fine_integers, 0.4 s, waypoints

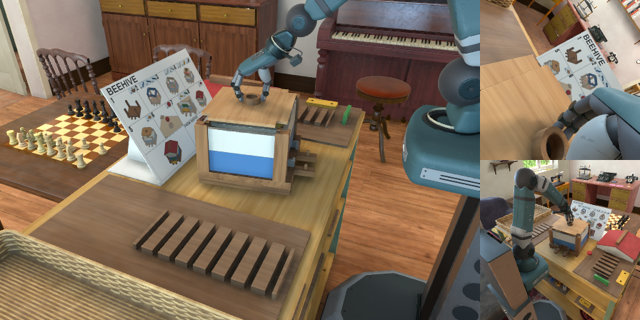R 563 76 221, 6 -15 -99, 94 34 1, 42, tips 15 19 124, 22 76 125, 4 75 125. Base. Camera 192 964 611, 35 -77 -53, -91 -42 0
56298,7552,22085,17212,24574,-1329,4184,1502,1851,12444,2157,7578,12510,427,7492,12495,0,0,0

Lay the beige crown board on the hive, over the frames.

56240,7516,21596,17211,24561,-1340,2661,1709,3749,12044,2073,6193,12220,427,6892,12395,15,0,1
